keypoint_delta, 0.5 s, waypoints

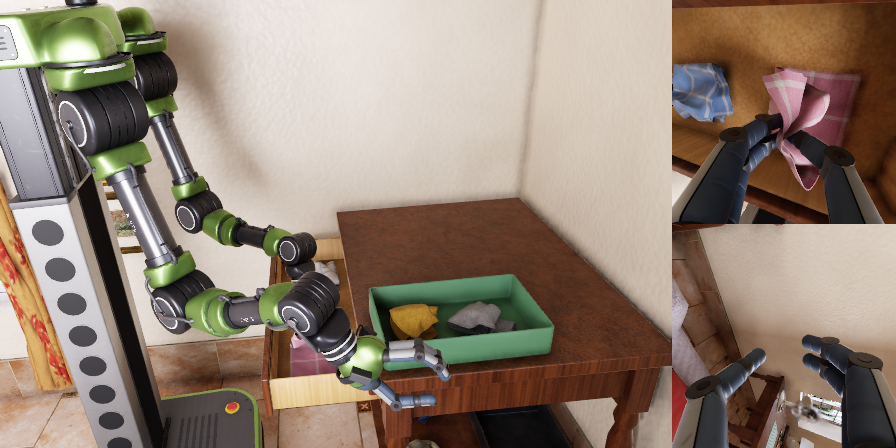R 121 578 603, 94 32 -13, 33 -94 8, 40, tips 0 -29 146, 12 28 146, -12 28 147. L -102 819 1085, 8 95 29, 11 28 -95, 0, tips 0 5 145, 12 -4 147, -12 -3 147. Base. Camera 1542, -2 43 90, 100 5 0

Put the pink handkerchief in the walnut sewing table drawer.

R500500500501496501498504500t500500500i500500500m500500500 L503527463497489536496483533t500469479i500527484m500526484
